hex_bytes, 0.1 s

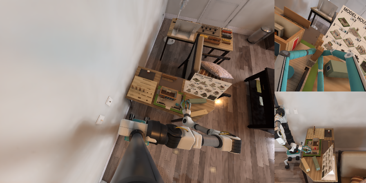R 585 1096 301, 27 38 89, 95 1 -30, 10, tips 0 -20 199, 6 5 197, -6 5 197. Base. Camera 1212, -1 93 36, 100 1 0

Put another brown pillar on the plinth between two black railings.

7927FF82C800800800FFF800800800800800800800800800800800800
